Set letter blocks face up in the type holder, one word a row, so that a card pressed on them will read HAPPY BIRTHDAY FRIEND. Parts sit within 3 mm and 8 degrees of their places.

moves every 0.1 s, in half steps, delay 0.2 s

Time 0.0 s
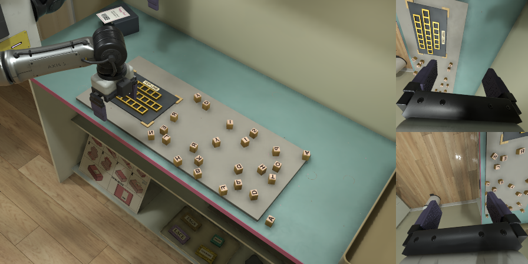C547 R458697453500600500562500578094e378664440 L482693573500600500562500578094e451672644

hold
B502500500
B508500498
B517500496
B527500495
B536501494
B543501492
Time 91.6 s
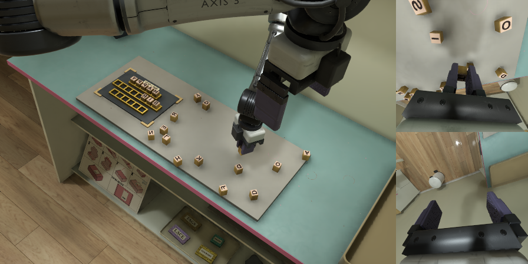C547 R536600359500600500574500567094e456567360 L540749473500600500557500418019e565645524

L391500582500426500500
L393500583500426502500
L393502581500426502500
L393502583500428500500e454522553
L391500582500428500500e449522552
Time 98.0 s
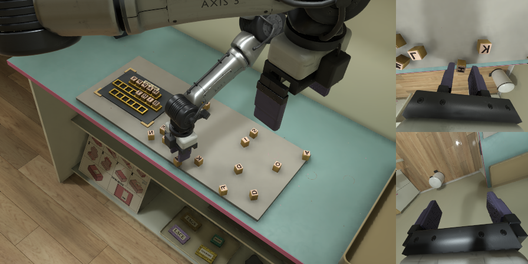C547 R537600359500600500574500567094e456567360 L500757463500600500557500418031e552667509

L500524500
L500516500
hold
hold
hold
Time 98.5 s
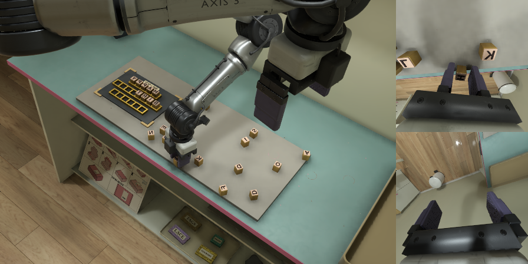C547 R537600359500600500574500567094e456567360 L500762463500600500557500418031e550669508

L500500500500500500469
hold
hold
hold
hold
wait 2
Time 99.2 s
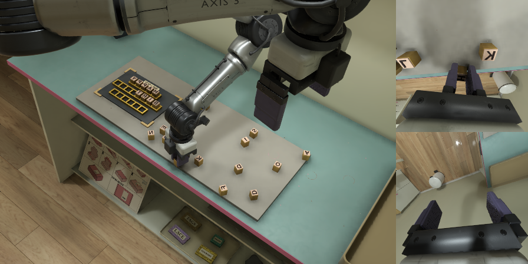C547 R537600359500600500574500567094e456567360 L500762463500600500557500418019e550669508

hold
L500488500
L498472500
L497452505502496500500
L493442512500490500500
L483454531500476500500
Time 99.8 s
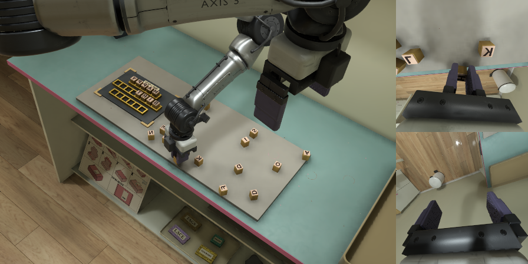C547 R537600359500600500574500567094e456567360 L499755464500600500559500419019e552667509

L470474553500460500500
L453490576500444500500
L443498593500434500500e463512582
L438502605500428500500e456510588
L437500607500424500500e452504593
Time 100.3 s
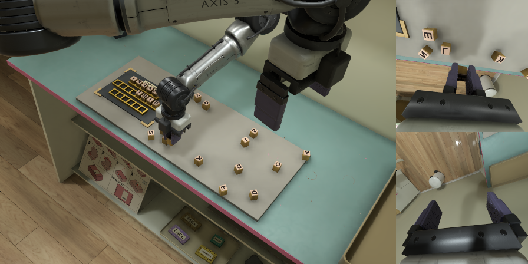C547 R537600359500600500574500567094e456567360 L489749482500600500589500454019e548667526

L435500610500424500500e447498592
L435500610500424500500e446492588
L437500609500426500500e445488584
L437500609500426500500e444484580
L437500607500424500500e445480574
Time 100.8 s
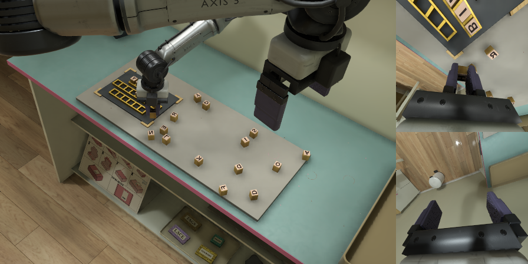C547 R537600359500600500574500567094e456567360 L474749508500600500599500515019e534666549

L436500605500424500500e445478568
L443500593500432500500e450478556
L455500576500442500500
L470506551500460500500
L481514532500474500500
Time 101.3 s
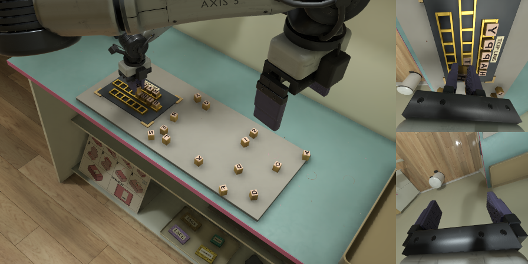C547 R537600359500600500574500567094e456567360 L458750535500600500568500573019e521661566

L491526513
L497534505
L500530500
L500518500
L500508500
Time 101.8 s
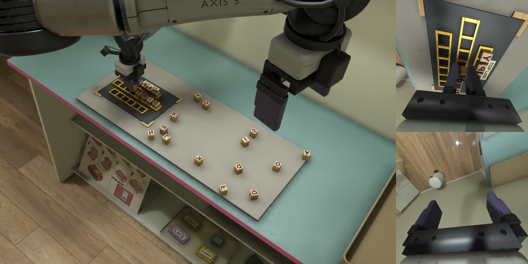C547 R537600359500600500574500567094e456567360 L456756538500600500562500578019e516662567

hold
L502500500
L500500500500498500500
L500500500
hold
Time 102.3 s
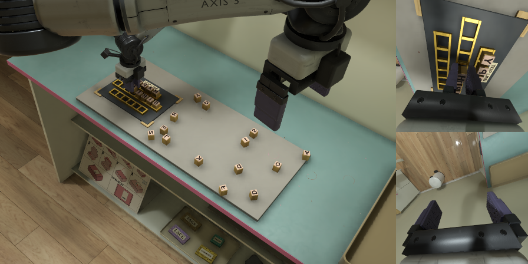C547 R537600359500600500574500567094e456567360 L456757538500600500562500578019e516663567

hold
L502506500
L502514500
L501518498
L500516500
hold
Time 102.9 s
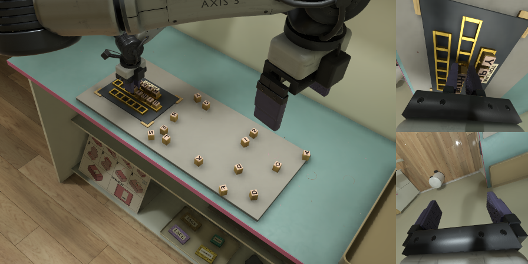C547 R537600359500600500574500567094e456567360 L456759538500600500562500579019e515664566

L500504500
hold
hold
L500502500500500500512
hold
hold
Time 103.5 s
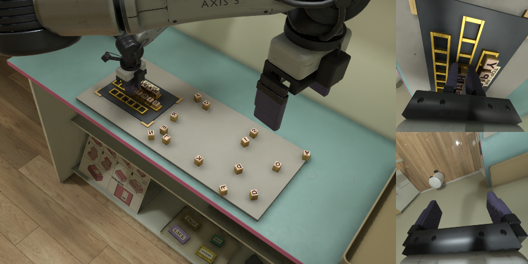C547 R537600359500600500574500567094e456567360 L456760538500600500562500579019e515664566

hold
hold
hold
L500490498
L500476500e513492501
L505468495
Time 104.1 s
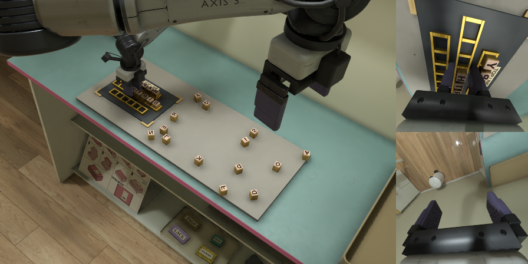C547 R537600359500600500574500567094e456567360 L456761538500600500562500579031e515664566

L516466483500502500500
L533474467500504500500
L554488445500506500500
L574498425500510500500
L585500412500512500500e556504461
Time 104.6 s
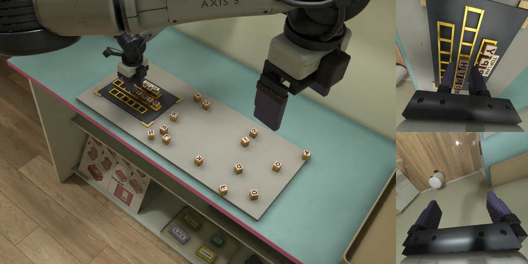C547 R536600359500600500574500567094e456567360 L461753533500600500563500577031e522661565

L592500406500514500500e560504453
L592500402500518500500e555502451
L593500404500520500500e551500450
L593500404500522500500e551500448
L593500404500524500500e550500444
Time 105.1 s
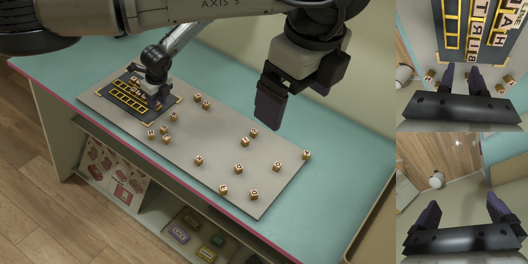C547 R537600359500600500574500567094e456567360 L484753509500600500573500568031e536662553

L593500404500528500500e547498440
L593500404500528500500e544496439
L593500404500528500500e542496438
L593500404500528500500e539496436
L591500404500526500500e535496435
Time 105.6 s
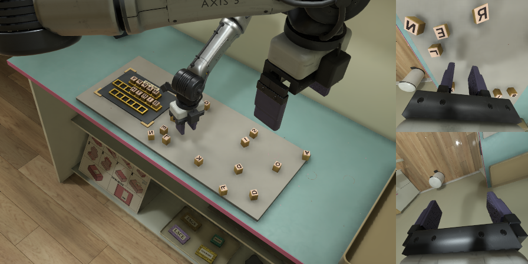C547 R537600359500600500574500567094e456567360 L511753481500600500588500547031e549661537

L593500404500522500500e530496432
L593500404500520500500e527496429
L593500404500518498500e523496428
L593500404500516498500e518496427
L586500410498512500500e513498429
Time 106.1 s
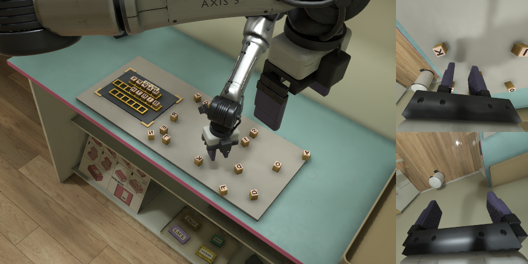C547 R537600359500600500574500567094e456567360 L536753455500600500596500528031e556660519

L577498422500510500500
L559500441500508500500
L538504461
L520508480500502498500
L508510492
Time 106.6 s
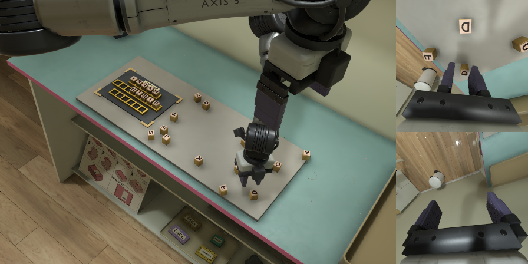C547 R537600359500600500574500567094e456567360 L553754437499600500598501519031e558660503

L501508498
hold
hold
hold
L500508500500498500500
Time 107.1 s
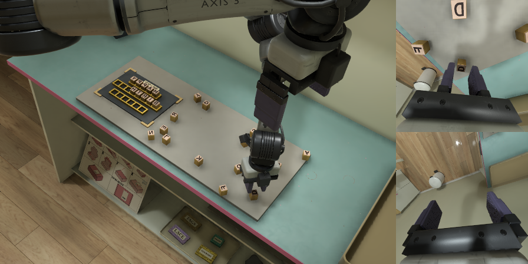C547 R537600359500600500574500567094e456567360 L554755435500600500598500519031e557661502

L500518500500496500500
L498526500
L500528500500498500500
L500524500
L498516500
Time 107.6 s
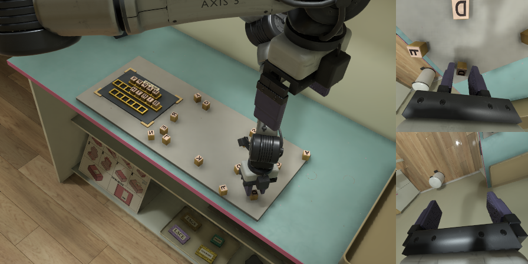C547 R537600359500600500574500567094e456567360 L554760435500600500598500521031e555663500

L500508502
hold
hold
L500500500500500500469
hold
hold
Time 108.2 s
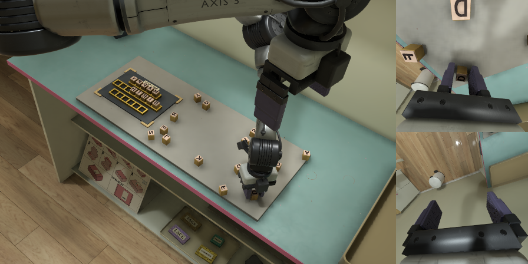C547 R537600359500600500574500567094e456567360 L554762436500600500598500521031e554665499

hold
hold
hold
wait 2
L500486500
L500468500
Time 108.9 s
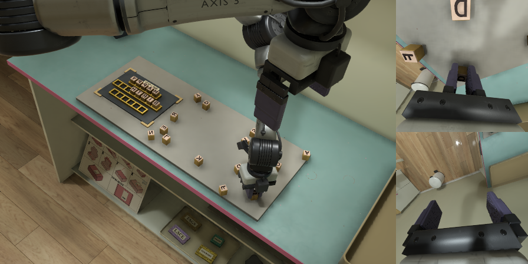C547 R537600359500600500574500567094e456567360 L554762436500600500598500521019e554665499

L497448505
L487442512
L469456531500496500500e518476539
L453478549500494500500
L432494571500492502500
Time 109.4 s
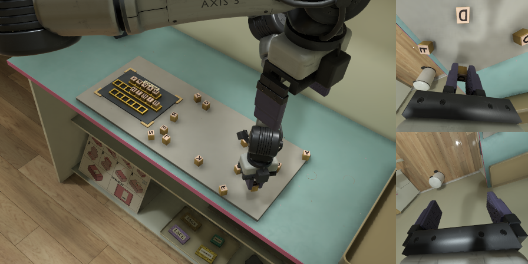C547 R537600359500600500574500567094e456567360 L551751438501600500598500522019e559659506

L417500585500490502500
L408500592500488500500
L408500594500486500500
L408500594500484502500e479500563
L408502594500480502500e476502560
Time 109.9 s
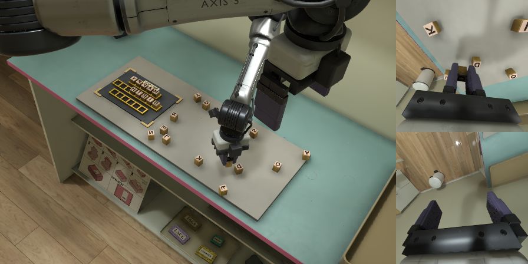C547 R537600359500600500574500567094e456567360 L530750460500600500595500532019e556659524

L408502594500478500500e472504561
L407502594500476500500
L408500594500476500500
L408500594500474500500
L408500594500474500500
